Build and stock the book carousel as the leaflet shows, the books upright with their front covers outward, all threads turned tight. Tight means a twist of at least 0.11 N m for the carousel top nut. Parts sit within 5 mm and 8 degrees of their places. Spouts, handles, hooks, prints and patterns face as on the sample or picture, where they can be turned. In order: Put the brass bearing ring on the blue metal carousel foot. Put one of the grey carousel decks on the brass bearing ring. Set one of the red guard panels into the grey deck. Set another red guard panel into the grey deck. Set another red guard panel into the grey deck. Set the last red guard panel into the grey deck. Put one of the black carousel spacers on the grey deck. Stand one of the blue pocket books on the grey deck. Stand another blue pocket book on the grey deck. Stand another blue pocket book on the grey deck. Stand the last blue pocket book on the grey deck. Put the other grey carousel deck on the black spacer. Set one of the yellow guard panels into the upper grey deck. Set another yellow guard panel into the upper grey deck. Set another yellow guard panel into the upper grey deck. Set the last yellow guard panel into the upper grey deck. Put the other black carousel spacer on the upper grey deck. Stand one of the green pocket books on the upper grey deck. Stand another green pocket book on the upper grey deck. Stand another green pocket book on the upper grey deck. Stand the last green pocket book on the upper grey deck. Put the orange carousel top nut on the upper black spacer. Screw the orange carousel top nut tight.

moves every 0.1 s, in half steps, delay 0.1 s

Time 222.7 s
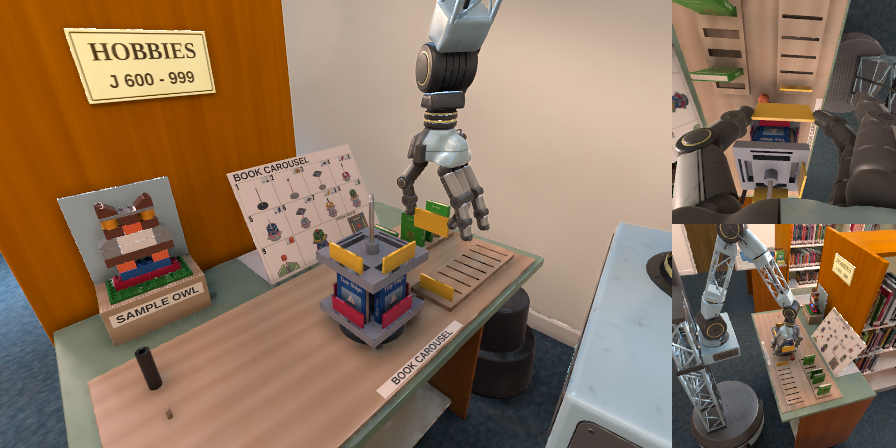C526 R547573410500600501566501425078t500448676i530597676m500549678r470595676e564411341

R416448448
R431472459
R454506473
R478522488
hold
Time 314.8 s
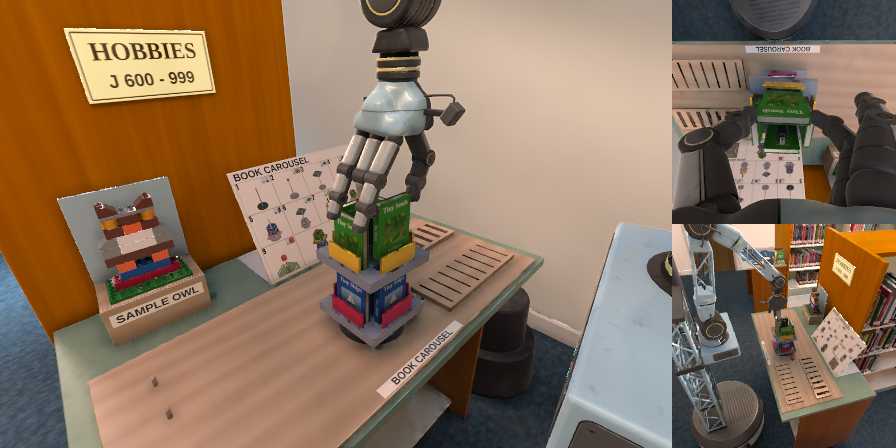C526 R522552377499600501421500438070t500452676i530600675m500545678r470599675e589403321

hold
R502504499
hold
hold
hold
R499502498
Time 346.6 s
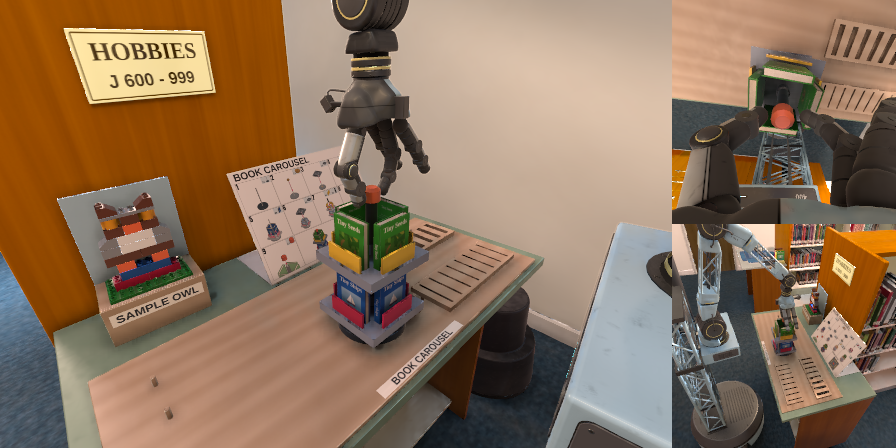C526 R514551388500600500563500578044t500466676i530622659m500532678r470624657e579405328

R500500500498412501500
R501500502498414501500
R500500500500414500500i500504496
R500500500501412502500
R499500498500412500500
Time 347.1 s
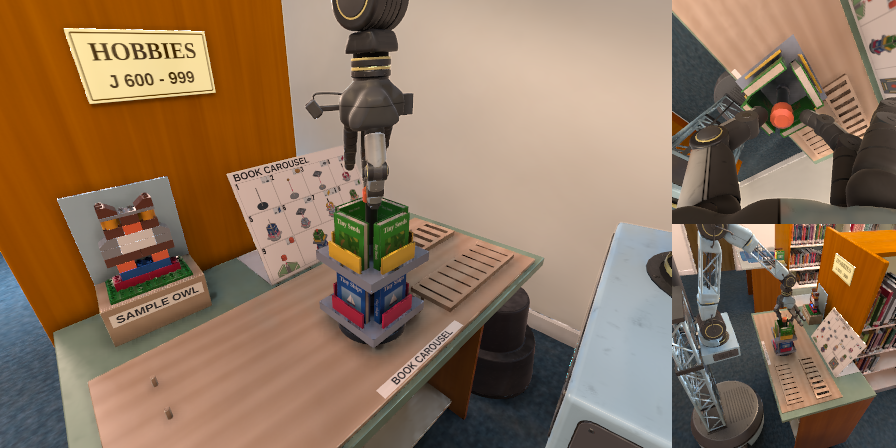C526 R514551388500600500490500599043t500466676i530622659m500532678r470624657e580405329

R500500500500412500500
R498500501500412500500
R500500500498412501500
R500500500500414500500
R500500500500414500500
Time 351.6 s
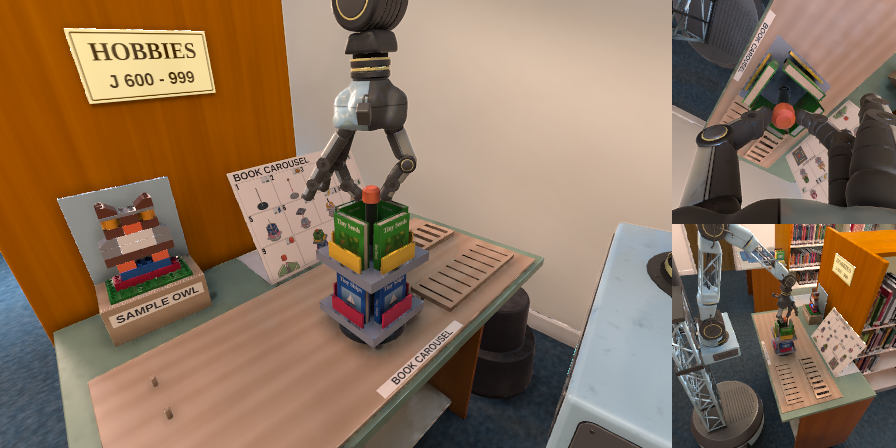C526 R514551387500600500405500532027t500473675i530606672m500523677r470595677e580405330

R502500504501588502500
R502500504500588500500
R501498502500588500500
R502500504500588500500
R502500504500588500500m500492497
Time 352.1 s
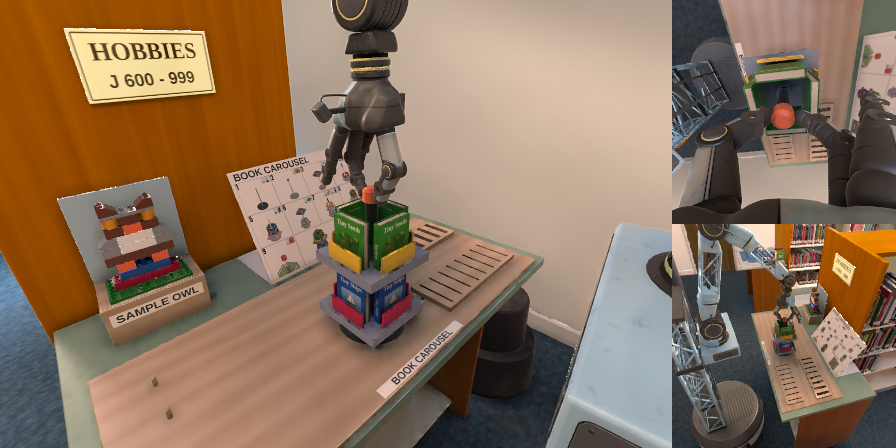C526 R514551388500600500456500590027t500473675i530606672m500522677r470595677e580405329

R501500502500588500500
R501500502502584499500
R503498501502570499500
R503500501500556500500
R501500502500548500500
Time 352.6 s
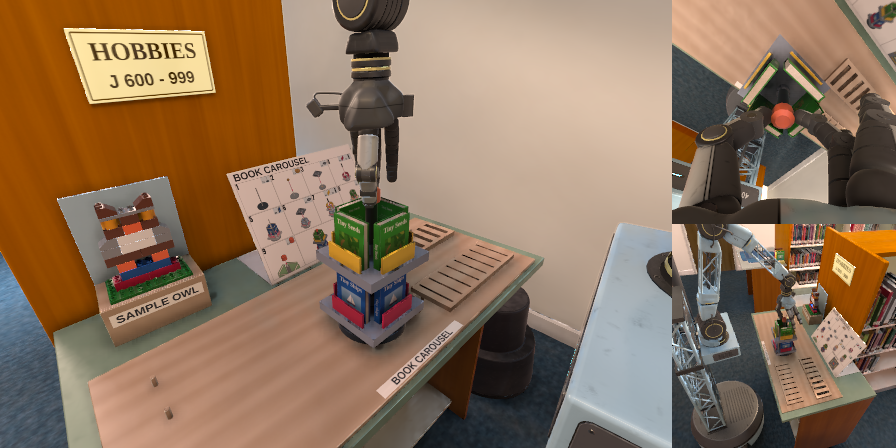C526 R514551388500600500521500598027t500472675i530606672m500522677r470595677e580405329

R501500502500546500500
R501500502500548500500
R503498501500548500500
R503498501500548500500
R501500502500546500500
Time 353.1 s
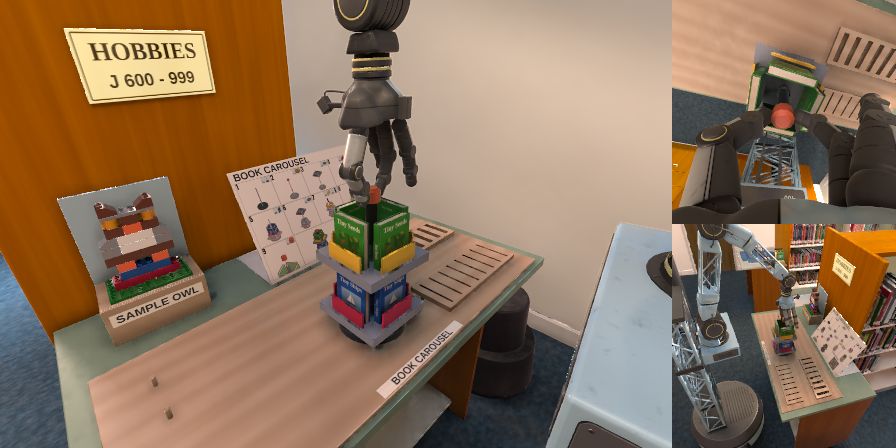C526 R514551388499600500564500577027t500472675i530606672m500522677r470595677e579405328

R501500502500546500500
R500498500500548500500
R502498499500548500500
R500500500500548500500
R500500500500548500500
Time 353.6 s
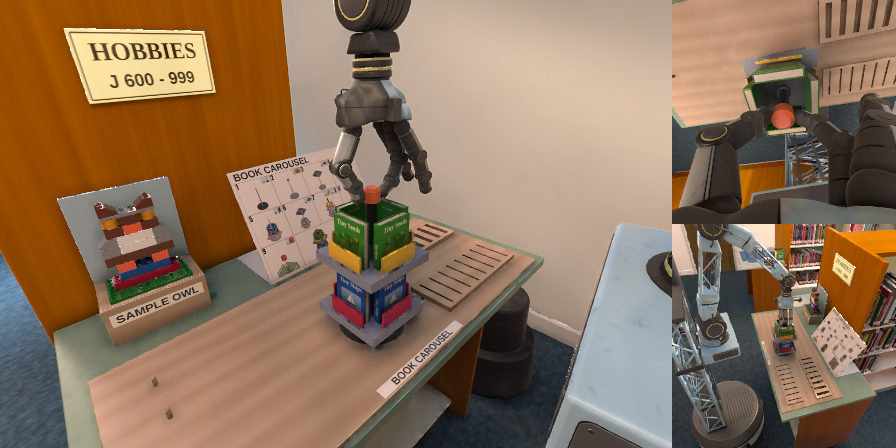C526 R514551388499600500588501547027t500473675i530606672m500523677r470595677e579405328

R501498502500548500500
R503498501500548500500
R502500499499546498500
R500500500501546497500
R500498500502548499500
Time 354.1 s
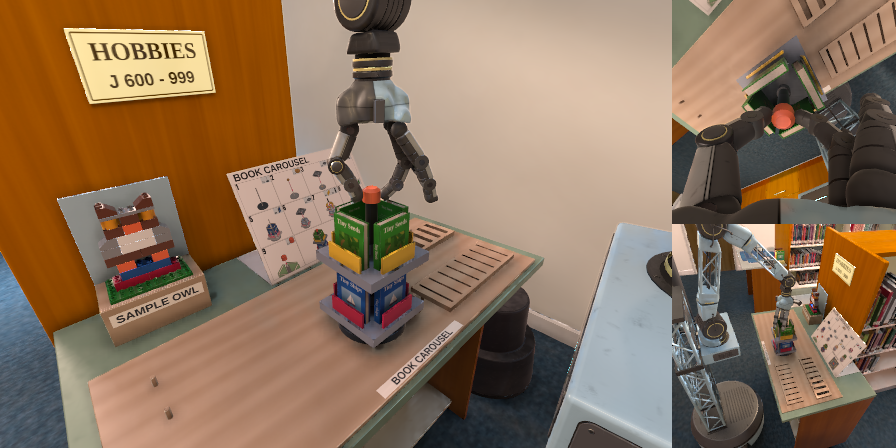C526 R514551388500600500600500502027t500473675i530606672m500523677r470595677e579405328

R502498499500548500500
R502500499500546500500t500505499m500494499
R500500500500540500500t500501500m500499500
R500498500500532500500t500499500m500501500
hold
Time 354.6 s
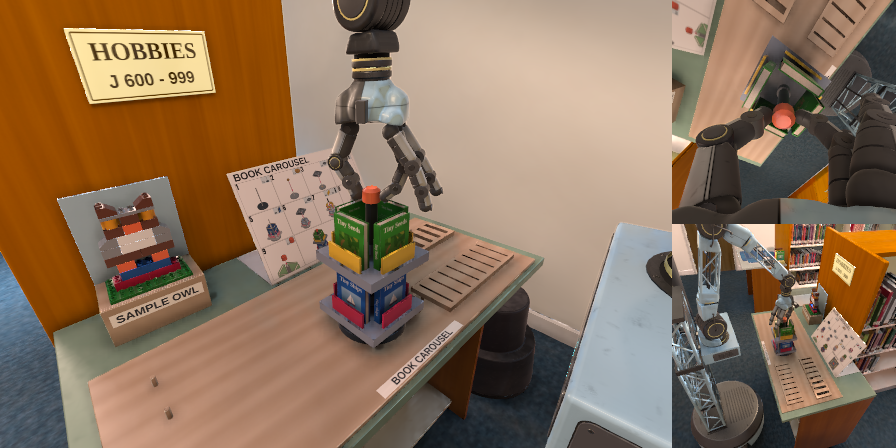C526 R514551387500600500593501463028t500473676i530606672m500524678r470595677e579405327

Rt500499500m500501500
R502500499500500500500t500499500
R502500499500496500500t500496500m500503500
R501500502500482500500t500493500i500508495m500506500r500512493
R501500502500462500500i500513490m500506500r500517491
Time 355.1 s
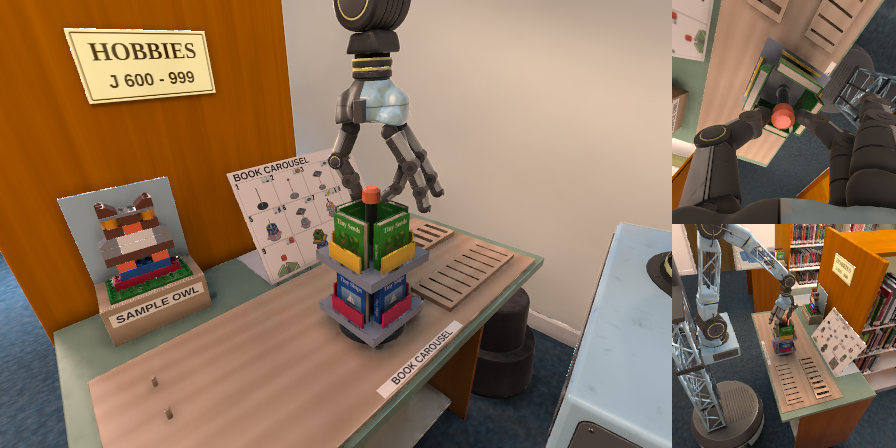C526 R515551387500600500592500461034t500470676i530606672m500526678r470595677e579405327

R500500500500438500500t500497500i500514490r500523485
R500500500500420500500i500510492r500517488
R500500500500412500500i500508493r500513490
R500500500500412500500r500508494
R500500500500412500500
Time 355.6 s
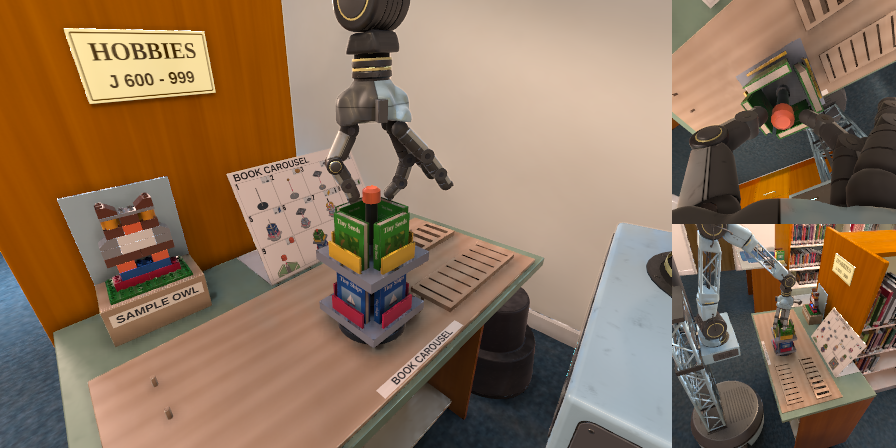C526 R515551388500600500598500522043t500465676i530622659m500531678r470622659e579405328

R500498500500412500500i500502498r500501499
R501500502498412501500
R498500501498412501500
R498500501500414500500r500503497
R500498500500414500500
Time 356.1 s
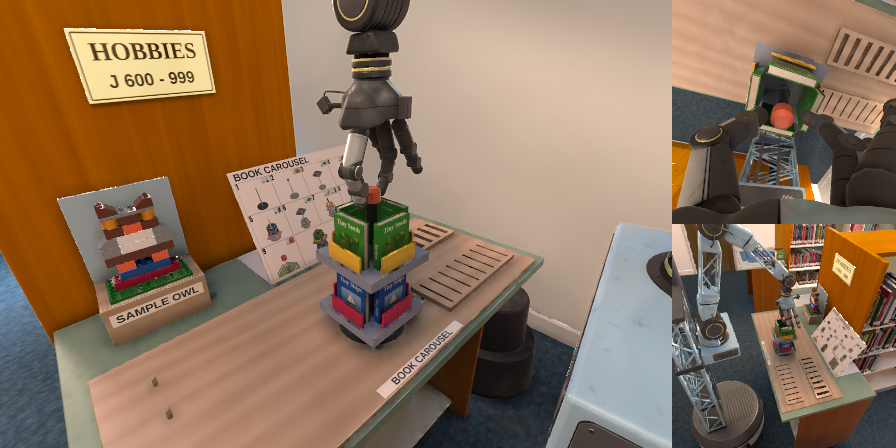C526 R514551388500600500553500585043t500465676i530624657m500531678r470622660e579405328

R502500499500412500500
R501500502500412500500
R498500501500412500500
R500500500498412501500
R500500500498412501500
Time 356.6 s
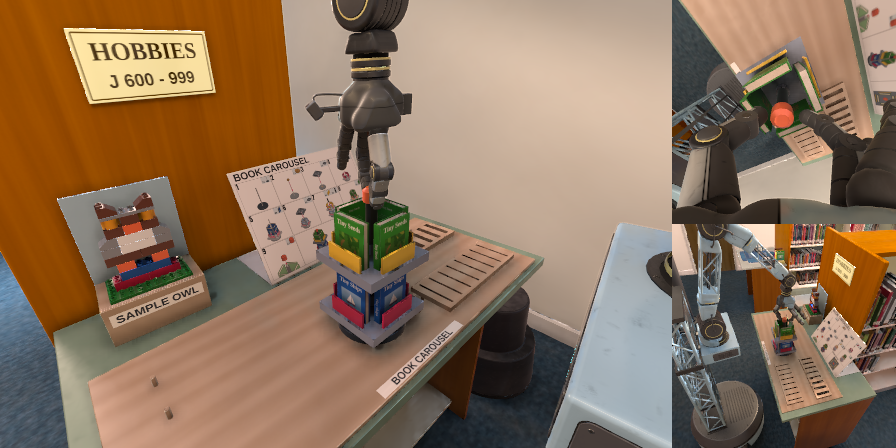C526 R514551388500600501477499597043t500465676i530624657m500531678r470622659e580405329

R500500500500414500500
R499500498500412500500
R499500498500412500500
R500500500500412500500
R500500500500412500500
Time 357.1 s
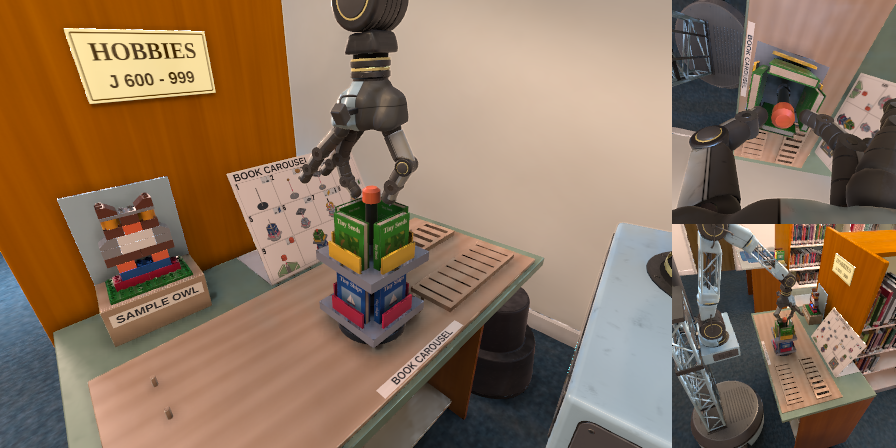C526 R514551388500600500415500552043t500465676i530624657m500531678r470622659e580405330

R500498500500412500500
R500498500500414500500
R500500500500414500500
R502502499498412501500
R502500499498412501500
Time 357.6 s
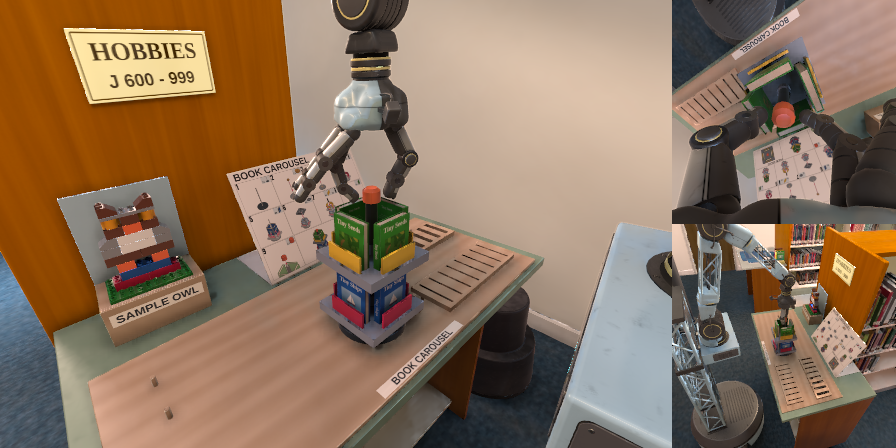C526 R514551388499600501403500476043t500465676i530624657m500531678r470622659e581405330

R500500500500412500500
R500500500500412500500
R500500500500412500500
R500500500500412500500
R502500499500412500500
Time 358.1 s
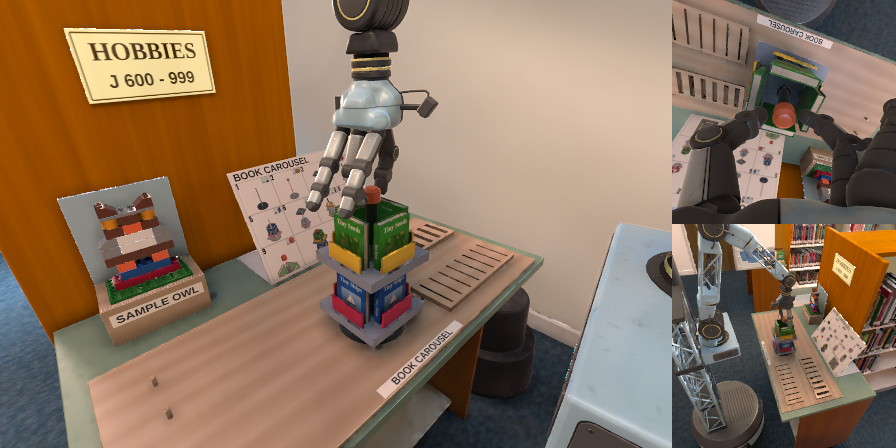C526 R514551387499600500442500418043t500465676i530624657m500531678r470622659e582405331

R502500499500412500500
R503500501500414500500
R500500500500414500500
R500500500500418500500t500503500m500497500r500502498
R500500500500428500500t500506500m500494500
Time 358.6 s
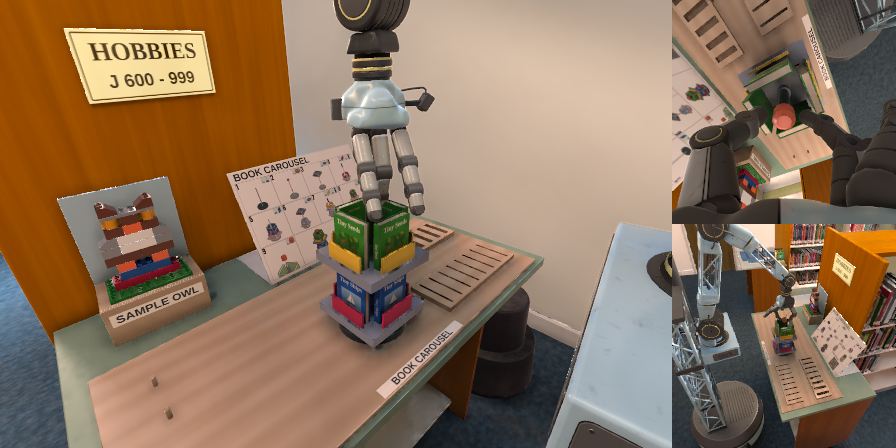C526 R514551387499600500525500403043t500465676i530624657m500531678r470622659e582405331

R500500500500450500500t500510500m500496500
R500500500500476500500t500505500m500496500r500503497
Rt500505500m500496500
Rt500499500m500496500
Rt500501500m500499500
R500500500500506500500t500504498i500497503m500495498r500502498
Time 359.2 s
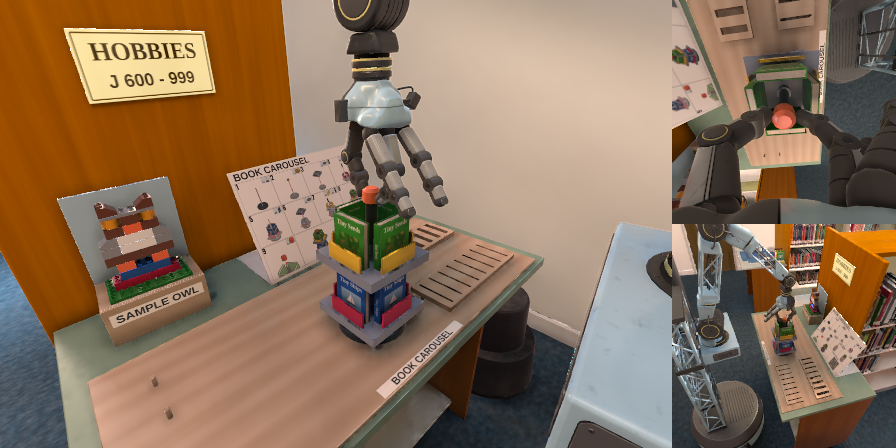C526 R514551387499600500552500415029t500473676i530624657m500525678r470621660e582405332

R500500500500520500500t500508498i500494505m500491497r500498502
R500498500500534500500t500508498i500493506m500490497r500494505
R500498500500544500500t500508498i500492506m500490497r500492506
R500498500500548500500i500492506r500492506
R500498500500548500500t500508498i500492506m500489497r500494505
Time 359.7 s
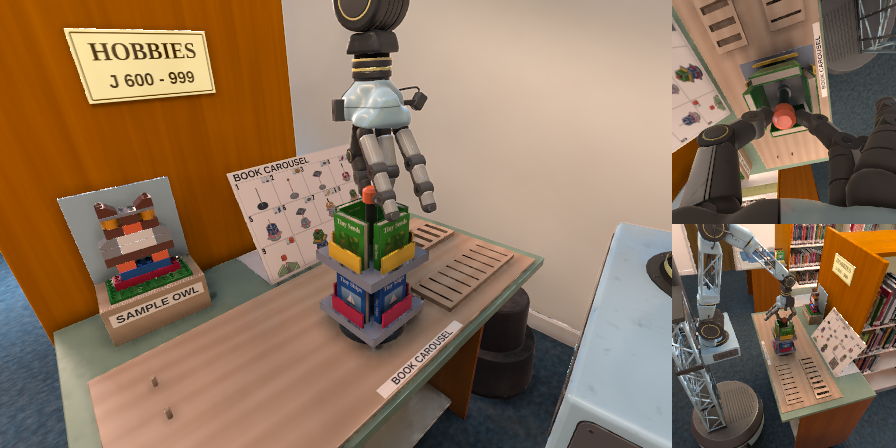C526 R514551387500600500537500407027t500474676i530619662m500524678r470617664e582405331

R500498500500546500500i500492505r500494504
R500498500500546500500i500492505r500496502
R500498500500546500500i500492505r500498501
R500498500500548500500i500492505
R500500500502548499500i500492504
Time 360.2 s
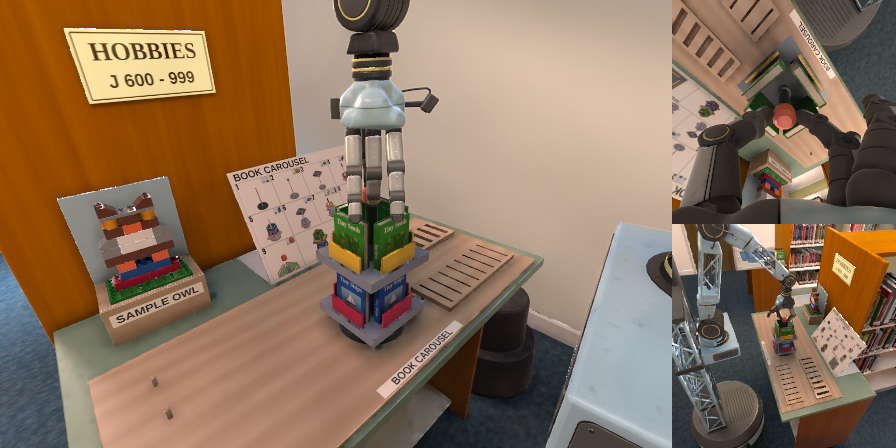C526 R514551387499600500491500400027t500475676i530606671m500524678r470603673e582405331

R498500501502546499500i500493504
R498498501500546500500
R498498501500546500500i500496502
R498498501500546500500
R498498501500546500500
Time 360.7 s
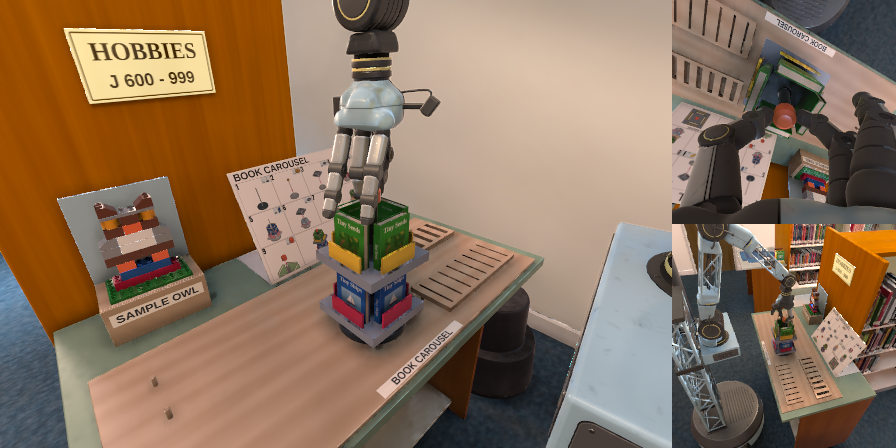C526 R514551387500600500451500413027t500475676i530597676m500524678r470603673e582405331

R498498501500548500500
R498498501500548500500
R498498501500546500500
R498498501500546500500
R498498501500546500500
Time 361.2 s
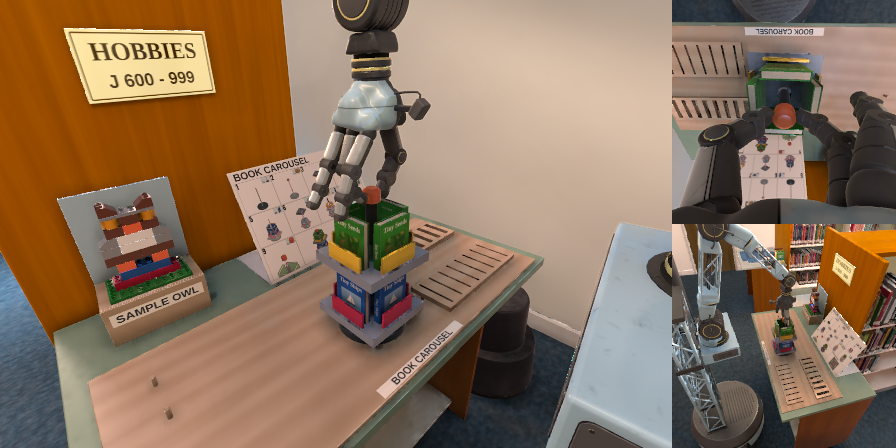C526 R514551387500600500419500441027t500474676i530595677m500524678r470603673e581405331

R499498503502546499500
R499498503502546499500
R499498503501548502500
R499498503501548502500
R499498503500548500500
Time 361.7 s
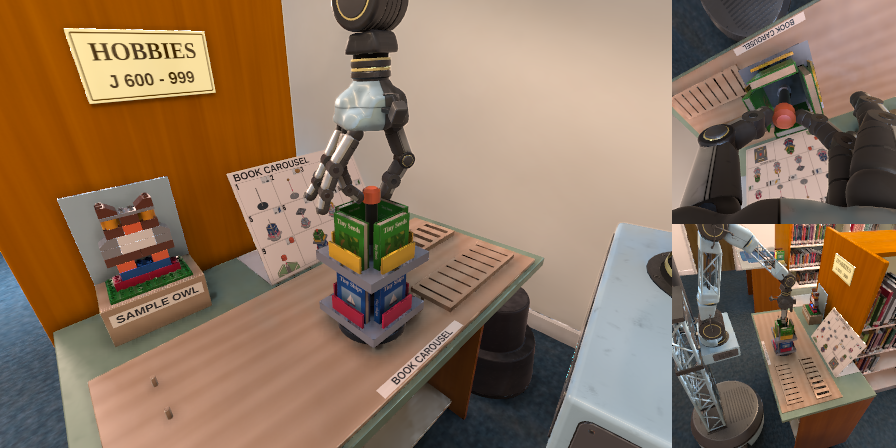C526 R514551387500600500402500479027t500474676i530595677m500524678r470603673e581405330

R497500503500546500500
R500500500500498500500
hold
hold
hold
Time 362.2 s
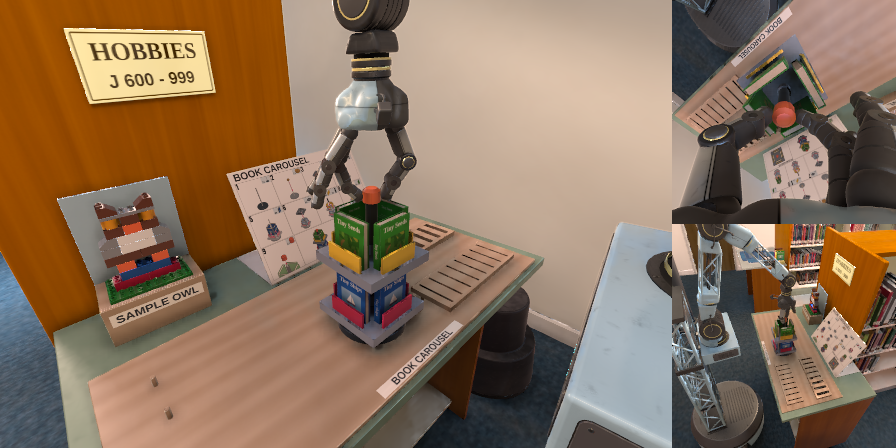C526 R514551388499600500400499496027t500474676i530595676m500524678r470603673e581405330

hold
R501500497499508498500
R501500497499518498500t500512496m500485495
R501500497499522498500m500483494
R501500497500520500500t500514496m500482494
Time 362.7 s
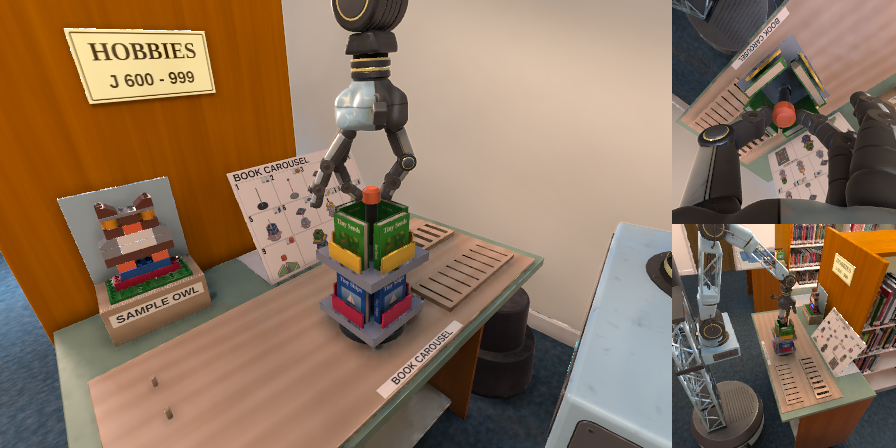C526 R514551388500600500400500504026t500474676i530595676m500524678r470603673e581405330

R501500497500512500500t500513496
hold
hold
R499498498t500509497m500487496r500504498
Rt500503499m500496499r500501499
Rt500499500m500501500r500500499
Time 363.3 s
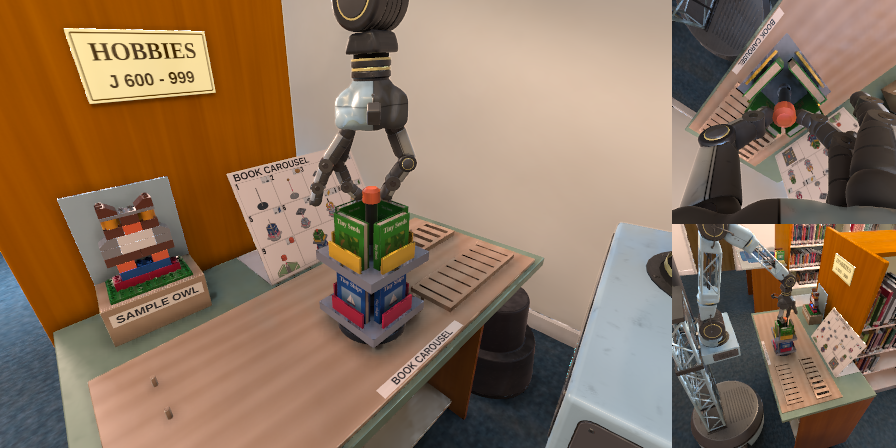C526 R514551388500600500401500511026t500474676i530595676m500524678r470604673e581405330

Rr500499501
Rm500501500r500496503
Rt500499500r500498502
Rt500497500i500504498m500503500r500502499
Rt500493500i500512494m500507500r500510493
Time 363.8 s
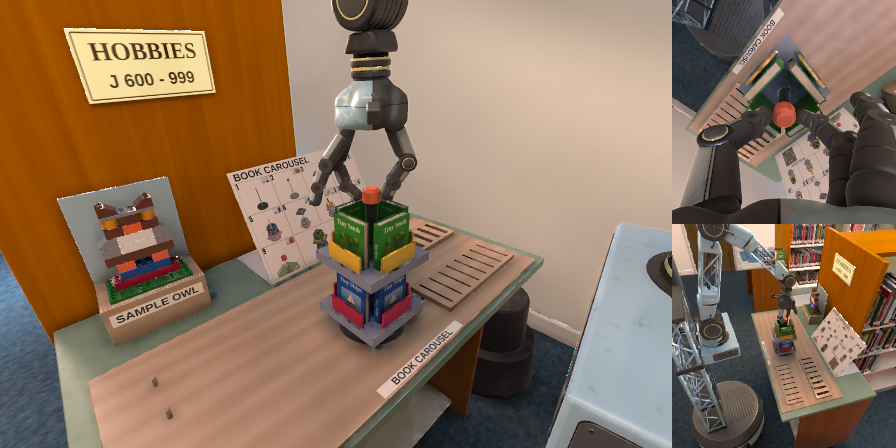C526 R514551388500600500401500511031t500472676i530595676m500526678r470601674e581405330

Rt500490500i500517491m500509500r500513491
Rt500493500i500516490m500506500r500516488
Ri500515490
R502498499i500513490r500509493
R502486499i500510492r500505496
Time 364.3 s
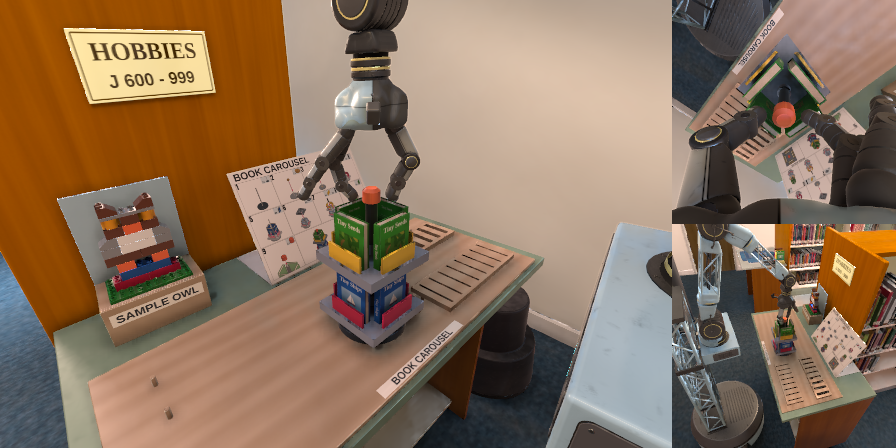C526 R514551388500600500401500511047t500464676i530614666m500534678r470615665e581405330

R500468500r500505496
R502452499t500497500i500504496m500504500
R503444497t500493500i500502498m500507500r500505496
R517436484t500490500i500502498m500510500r500504496
R535432468t500491500i500504497m500508500
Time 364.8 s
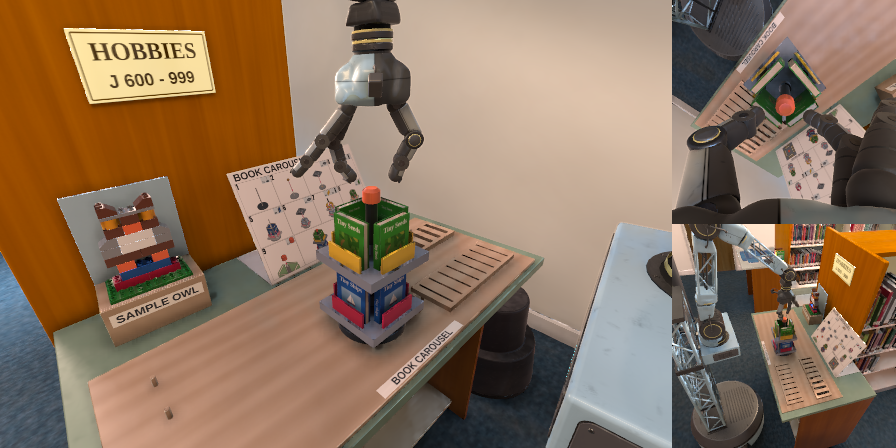C526 R515541387500600500401500511056t500460676i530622659m500539678r470621660e585404325

R550432458r500504496
R553436456i500502498
R543448463499502498500
R532464472m500501500
R517480484
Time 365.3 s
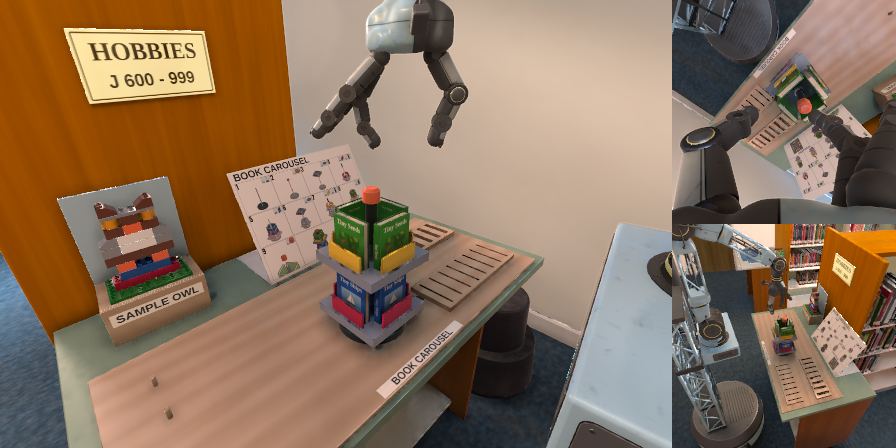C526 R526525377500600501401499512069t500453676i530625657m500545678r470621660e603403309

hold
Rr500505496
hold
Rr500503497
hold
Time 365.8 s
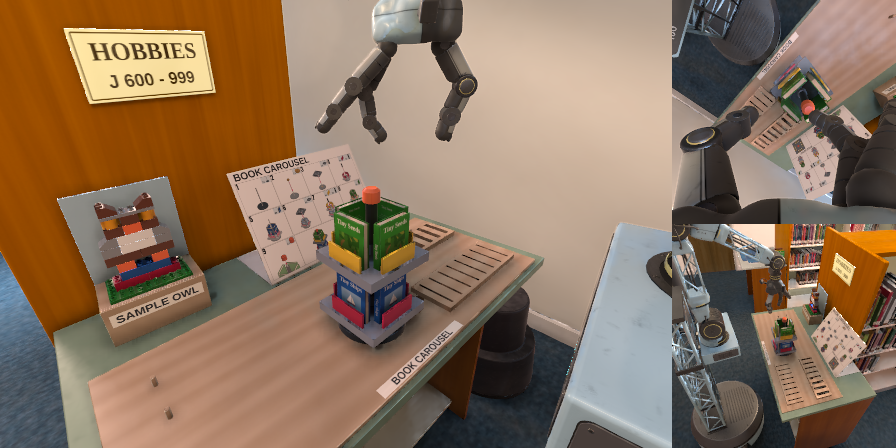C526 R527523376500600500401500512069t500453676i530625657m500545678r470625657e605403306

hold
hold
hold
hold
hold
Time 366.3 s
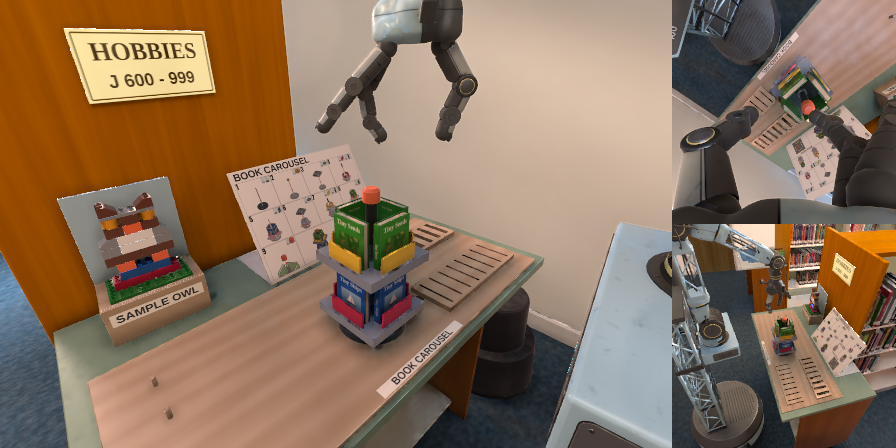C526 R527523376500600500401500512069t500453676i530625657m500545678r470625657e605403306

hold
hold
hold
hold
hold
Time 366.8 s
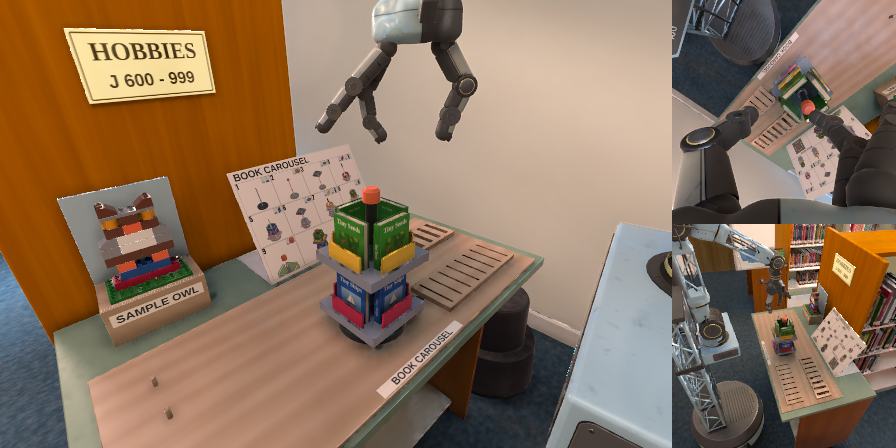C526 R527523376500600500401500512069t500453676i530625657m500545678r470625657e605403306

done
